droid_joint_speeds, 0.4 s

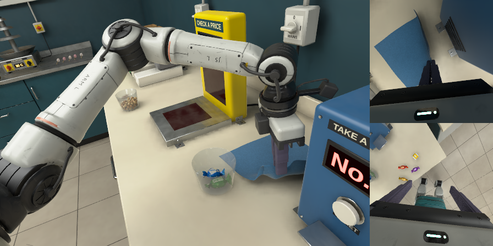R joints 155 -6 -121 59 -19 102 -127, 371 33 322, 0 0 -100, 0 -100 0, 128. L joints -18 119 6 88 -66 74 25, 430 546 55, 7 7 -99, 40 -92 -4, 3. Torso joints 303. Camera 434 116 457, -41 75 -52, 91 39 -15

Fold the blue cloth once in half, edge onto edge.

[0.00, 0.00, 0.00, 0.00, 0.00, 0.00, 0.00, 0.00, 0.00, 0.00, 0.00, 0.00, 0.00, 0.00, 0.00, 0.96, 0.000]
